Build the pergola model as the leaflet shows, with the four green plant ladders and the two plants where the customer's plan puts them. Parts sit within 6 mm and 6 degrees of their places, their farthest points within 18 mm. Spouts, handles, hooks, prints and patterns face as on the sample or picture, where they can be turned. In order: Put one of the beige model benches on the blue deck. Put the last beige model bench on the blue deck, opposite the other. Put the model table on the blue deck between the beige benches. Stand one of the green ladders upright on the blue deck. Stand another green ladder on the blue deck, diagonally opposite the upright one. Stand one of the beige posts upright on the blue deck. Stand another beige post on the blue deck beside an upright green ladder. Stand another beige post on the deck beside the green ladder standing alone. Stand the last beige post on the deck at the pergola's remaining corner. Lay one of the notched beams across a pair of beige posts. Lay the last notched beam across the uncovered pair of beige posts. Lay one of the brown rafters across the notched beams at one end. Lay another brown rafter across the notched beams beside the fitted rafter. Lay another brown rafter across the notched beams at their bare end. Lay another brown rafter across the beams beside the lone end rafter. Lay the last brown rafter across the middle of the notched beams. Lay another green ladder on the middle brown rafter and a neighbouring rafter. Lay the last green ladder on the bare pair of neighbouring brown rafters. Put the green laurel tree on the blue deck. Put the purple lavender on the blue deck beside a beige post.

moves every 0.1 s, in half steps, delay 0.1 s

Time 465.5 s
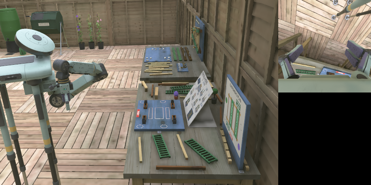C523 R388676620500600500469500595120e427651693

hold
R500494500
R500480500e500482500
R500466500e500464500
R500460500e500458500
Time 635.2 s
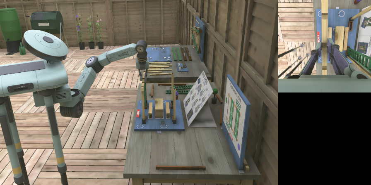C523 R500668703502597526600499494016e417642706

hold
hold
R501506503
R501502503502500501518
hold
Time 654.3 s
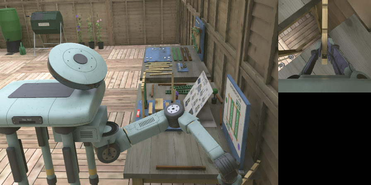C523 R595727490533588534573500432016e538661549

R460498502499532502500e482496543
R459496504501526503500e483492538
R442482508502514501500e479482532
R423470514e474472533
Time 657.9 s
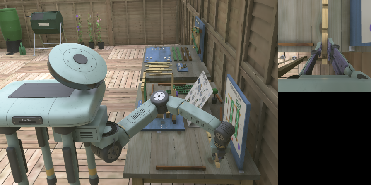C523 R590721546503589546600500494016e522655576

R504540581
R504540558
R503538532
R501530510
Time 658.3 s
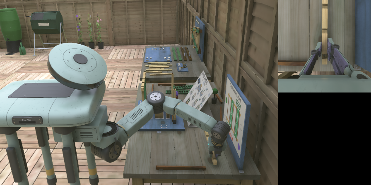C523 R591730562503589546600500494016e517659585

R500522500
R500514500
R500508500
R498504499500500500512
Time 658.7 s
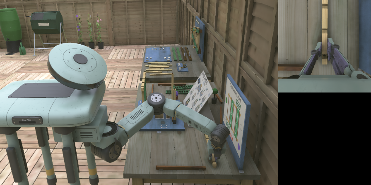C523 R591734563503588547600500494016e517662586

hold
hold
hold
hold
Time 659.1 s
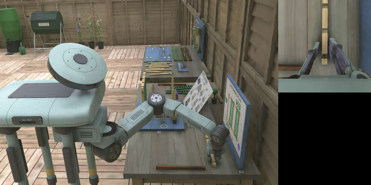C523 R591734563503588547600500494028e517662586

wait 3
R500490496
R501476491
R501456487
R499442490497500501512
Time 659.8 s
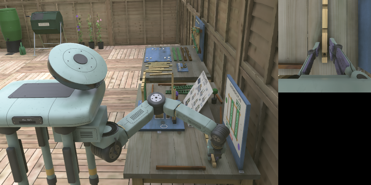C523 R591732561503588546600500494028e517661585

R499448509486500501500
R501462531474500501500
R503476543468500503500
R503486550467500502500
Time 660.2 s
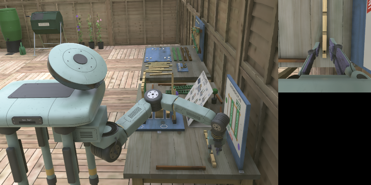C523 R591721563503593537600500494028e513657588

R502494552465500501500
R502496552465500501500
R502498552464500502500
R502502552464500502500
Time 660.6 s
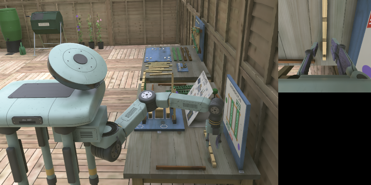C523 R592719574501599511600499494040e506663596

R502502549467500502500
R502502552467500502500
R503506555471500502500
R503510555478500501500
